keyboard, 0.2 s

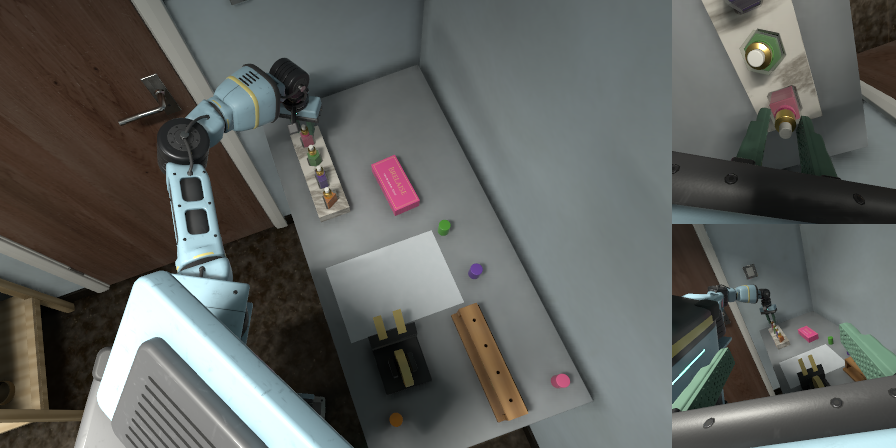R -5 729 -178, -5 7 100, 100 2 4, 110. L -207 1076 710, 0 100 1, -97 -1 24, 29. Base. Camera 1171, -10 92 37, 99 11 0

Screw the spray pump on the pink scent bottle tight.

L> q23 z6
